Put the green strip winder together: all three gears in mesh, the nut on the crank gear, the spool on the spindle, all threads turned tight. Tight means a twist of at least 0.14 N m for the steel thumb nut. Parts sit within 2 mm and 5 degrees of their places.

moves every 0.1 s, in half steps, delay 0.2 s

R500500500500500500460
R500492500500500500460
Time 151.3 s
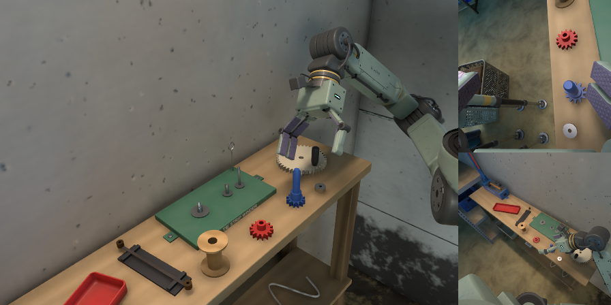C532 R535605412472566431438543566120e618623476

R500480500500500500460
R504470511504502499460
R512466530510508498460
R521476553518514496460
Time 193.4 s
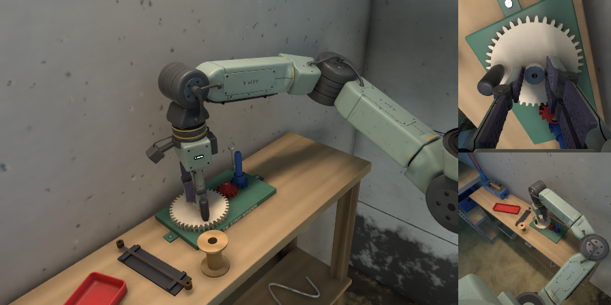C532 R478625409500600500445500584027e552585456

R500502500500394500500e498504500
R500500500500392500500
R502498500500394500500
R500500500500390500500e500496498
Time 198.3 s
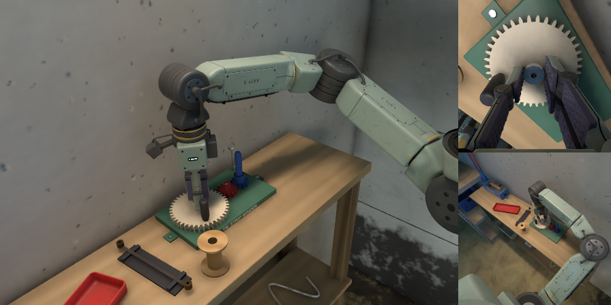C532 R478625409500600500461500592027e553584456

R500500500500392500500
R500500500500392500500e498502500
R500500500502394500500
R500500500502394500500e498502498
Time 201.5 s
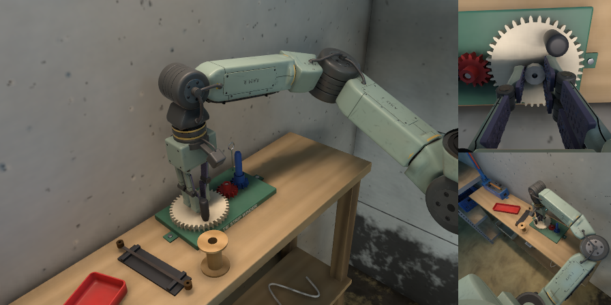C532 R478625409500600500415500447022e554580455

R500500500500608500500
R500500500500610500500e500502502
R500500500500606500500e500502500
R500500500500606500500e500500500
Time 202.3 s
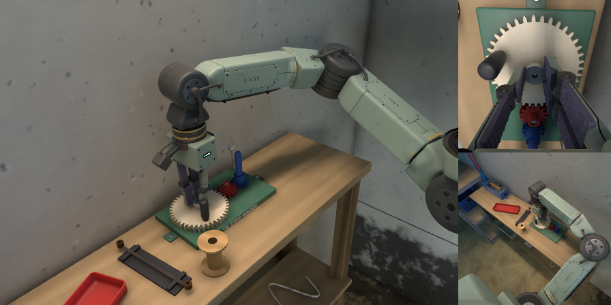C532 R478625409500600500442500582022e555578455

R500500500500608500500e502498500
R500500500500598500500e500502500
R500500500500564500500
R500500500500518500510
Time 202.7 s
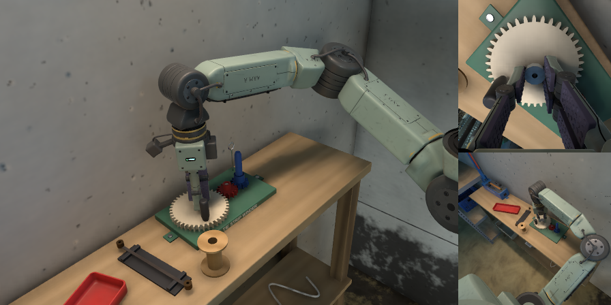C532 R478625409500600500514500599022e555579455

R500500500500462500505
R500500500500420500500
R500500500500398500500
R500500500500392500500
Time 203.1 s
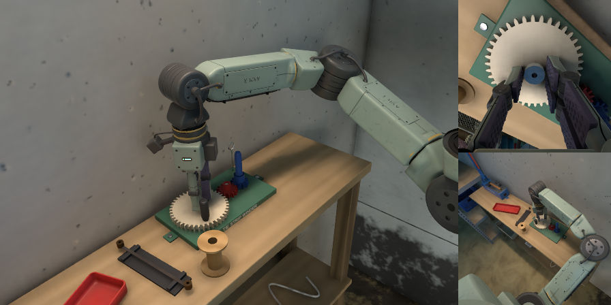C532 R478625409500600500498500600027e554581455

R500500500500390500500
R500502500500390500500
R500500500500394500500e494514501
R500500500500392500500e498504500
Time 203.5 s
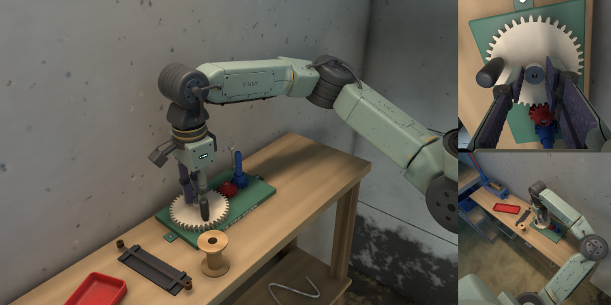C532 R478625409500600500429500571027e552587456

R500498500500392500500
R500500500500392500500e500498500
R500502500500394500500e504492499
R500500500500392500500
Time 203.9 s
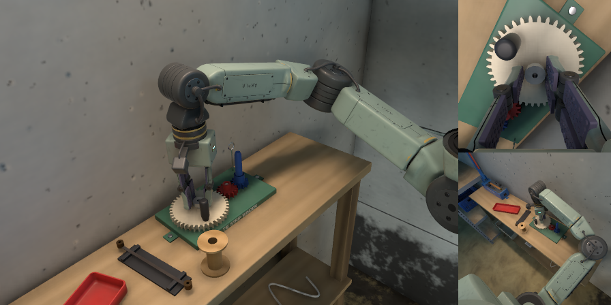C532 R478625409500600500400500502027e551588456

R500500500500392500500e496510501
R500500500500394500500e502496500
R500500500500392500500
R500500500500394500500e498504500
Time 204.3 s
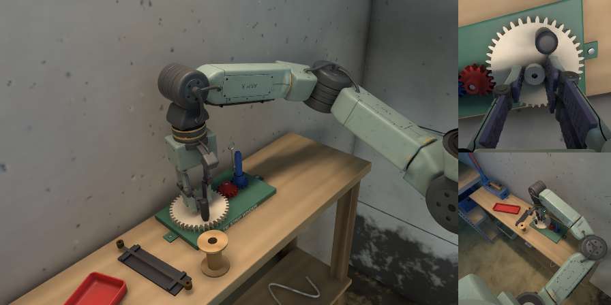C532 R478625409500600500426500432027e551587456

R500502500500394500500e502494500
R500500500500400500500
R500498500500434500500
R500500500500474500500
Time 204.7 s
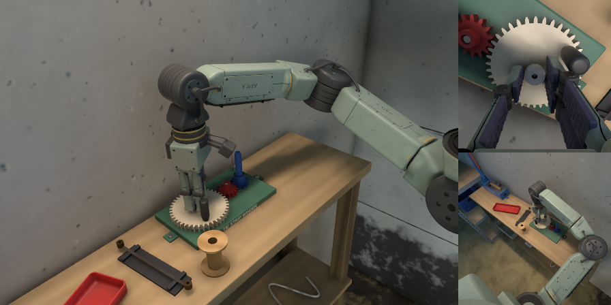C532 R478625409500600500492500400027e551587456

hold
hold
R500500500500500500485
hold
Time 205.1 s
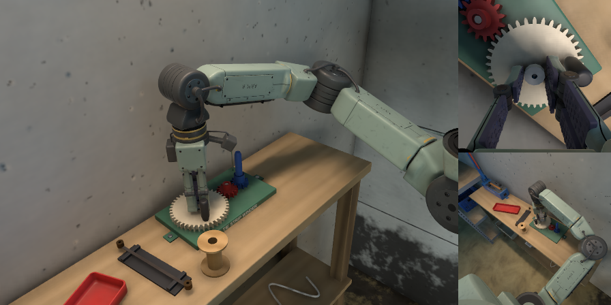C532 R478625409500600500503500400027e551588457

R500502500
hold
hold
hold
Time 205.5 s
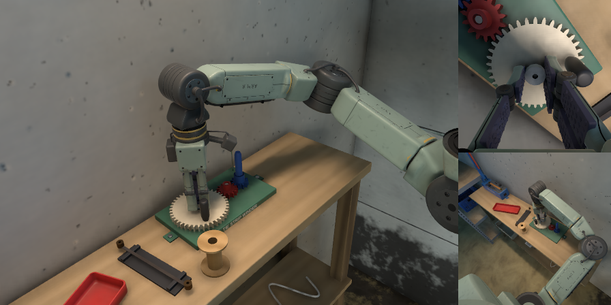C532 R478625409500600500503500400023e551588457

hold
hold
R500502500500542500500
R500502500500586500500
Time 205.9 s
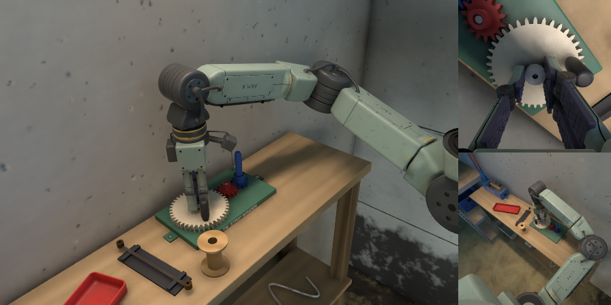C532 R478625409500600500503500400022e551588457

R500502500500606500500
R500502500500608500500e513466493
R500502500500608500500
R498502500500608500500
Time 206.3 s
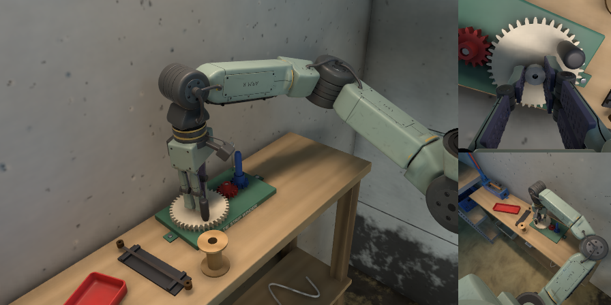C532 R478625409500600500442500419022e553583456

R498502500500608500500
R498502500500608500500e504492497
R498500500500606500500e502498500
R500500502500604500500e498504502
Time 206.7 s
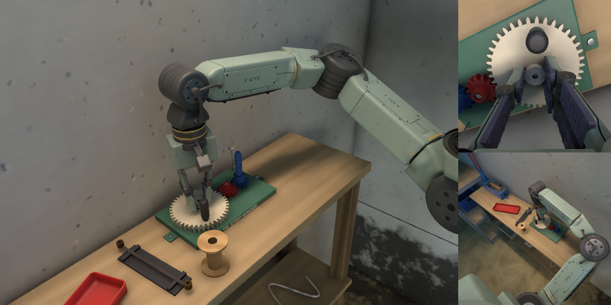C532 R478625409500600500401500483022e555578455

R500500502502608500500e498504502
R500500502502610500500
R500500502500606500500e500500500
R500500502500608500500e502498500
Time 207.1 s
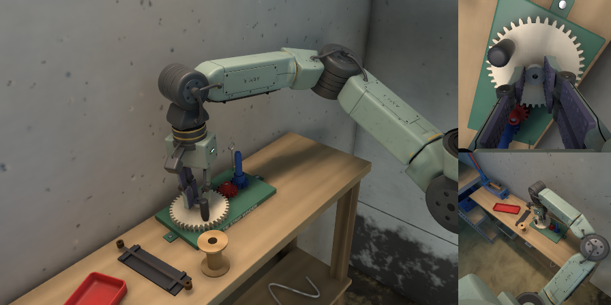C532 R478625409500600500422500562022e555578454

R500500502500608500500e498506502
R500500502502608500500e498502500
R500500502502606500500e500500500
R502500502500600500500e498506502
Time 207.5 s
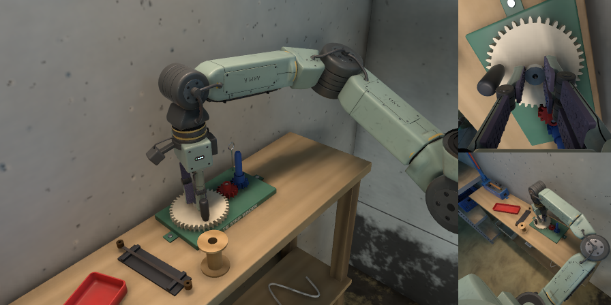C532 R478625409500600500477500597022e555579455

R502500502500566500500
R502500502500522500510
R502500502502462500505
R502500502502418498500
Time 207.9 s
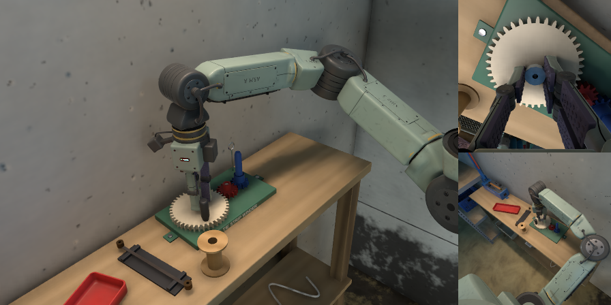C532 R478625409499600500523500597023e555579455

R500500500500396498500
R500500498500392500500
R500500498500392500500
R500500500500394500500
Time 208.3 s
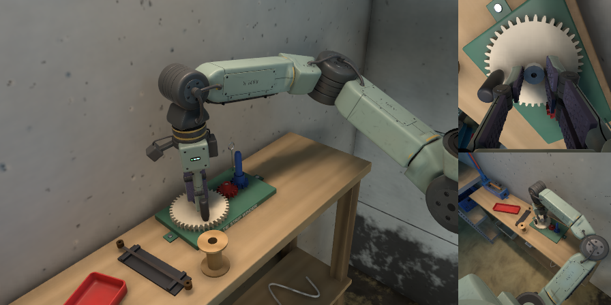C532 R478625409500600500452500588027e553584456

R500500500500392500500e494514501
R500500500500392500500e500502500
R500500500500392500500
R500500500500392500500e500500500
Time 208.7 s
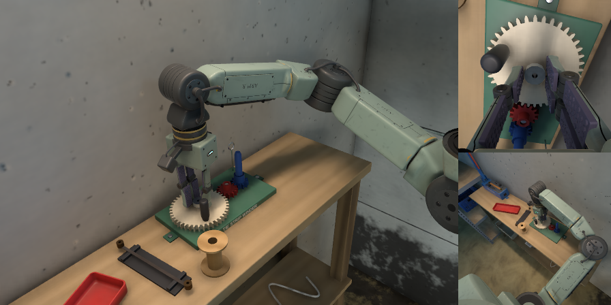C532 R478625409500600500408500539027e552587456

R500500500500392500500e502494500
R500500500500392500500
R500500500500390500500e500500500
R500502500500394500500e502496500
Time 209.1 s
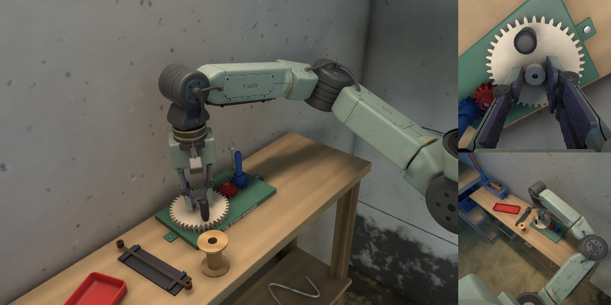C532 R478625409500600500407500464027e551588457

R500500502502392500500
R500498500500392500500e500500500
R498500500500390500500e502492498
R500500500500402500500
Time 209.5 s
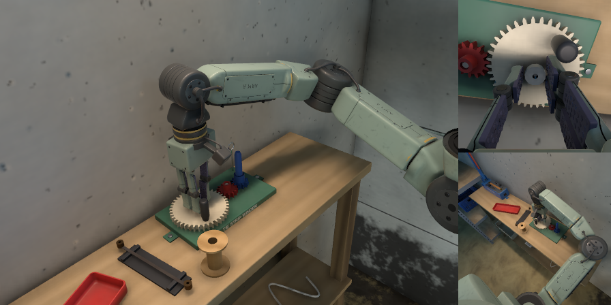C532 R478625409500600500458500409027e551588457

R500500500500436500500
R500500500500474500500
hold
hold
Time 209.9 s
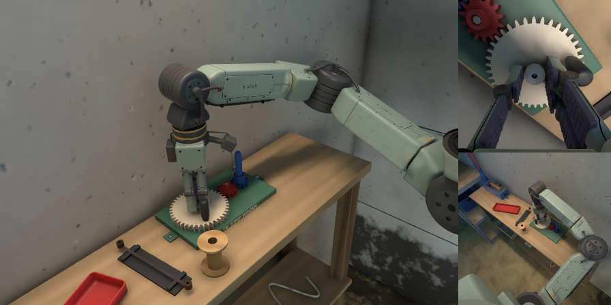C532 R478625409500600500504500400027e551588457

R500502500500500500486
hold
hold
hold
hold
